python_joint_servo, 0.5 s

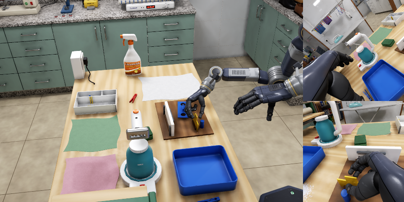R joints 66 24 -43 71 69 -58 -12, 547 -318 68, 22 68 -70, 97 -25 5, 21, tips 15 29 124, 24 64 125, 6 64 125, -10 40 66, -21 39 60. L joints 32 68 -68 113 38 -77 41, 515 31 322, 28 -12 -95, -86 42 -31, 96, tips 15 12 123, 21 -106 124, 4 -106 125, -13 -107 122, -28 -104 102. Torso joints 702. Base. Camera 1071 692 936, -24 -79 -57, -95 32 -4
right.servo_j([1.144, 0.426, -0.755, 1.236, 1.201, -1.016, -0.209])
right.gripper.move(0.021)
right.move_thumb(0.015, 0.029, 0.124)
right.move_index(0.024, 0.064, 0.125)
right.move_middle(0.006, 0.064, 0.125)
right.move_ring(-0.010, 0.040, 0.066)
right.move_little(-0.021, 0.039, 0.060)
left.servo_j([0.566, 1.178, -1.185, 1.970, 0.655, -1.350, 0.708])
left.gripper.move(0.096)
left.move_thumb(0.015, 0.012, 0.123)
left.move_index(0.021, -0.106, 0.124)
left.move_middle(0.004, -0.106, 0.125)
left.move_ring(-0.013, -0.107, 0.122)
left.move_little(-0.028, -0.104, 0.102)
torso.move(0.702)
base.move(0.000, 0.000, 0.000)

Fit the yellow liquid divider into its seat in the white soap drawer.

right.gripper.move(0.007)
right.move_thumb(0.015, 0.035, 0.124)
right.move_index(0.024, 0.056, 0.125)
right.move_middle(0.006, 0.057, 0.125)
